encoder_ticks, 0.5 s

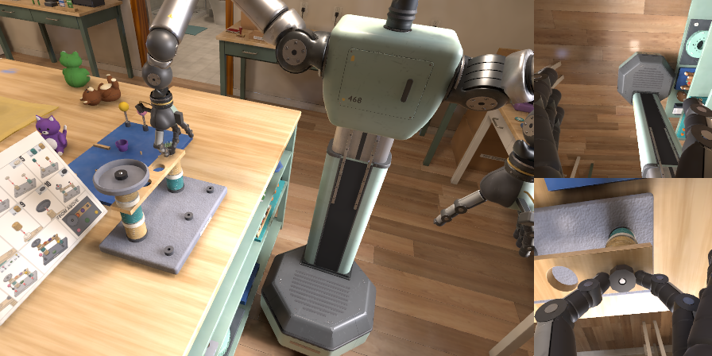R joints 12 129 -47 123 -45 18 -71, 272 -555 1029, -1 2 -100, -100 0 1, 23, tips 0 -22 144, 23 89 139, 0 19 146, -23 90 139. L joints 143 49 -127 128 -74 29 -107, 415 251 1150, 0 0 -100, 0 -100 0, 126, tips 0 76 145, 23 -74 147, 0 -74 147, -23 -74 147. Torso joints 803. Base. Camera 980 -34 1611, -75 -22 -63, -33 94 7
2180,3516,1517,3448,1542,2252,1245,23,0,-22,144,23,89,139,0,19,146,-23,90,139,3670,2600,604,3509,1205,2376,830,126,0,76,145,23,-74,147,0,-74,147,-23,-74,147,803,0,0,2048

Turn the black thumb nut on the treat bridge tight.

2254,3472,1508,3439,1460,2239,1891,8,0,-12,141,23,85,142,0,3,140,-23,78,145,3670,2600,605,3510,1205,2376,831,126,0,76,145,23,-74,147,0,-74,147,-23,-74,147,804,0,0,2048
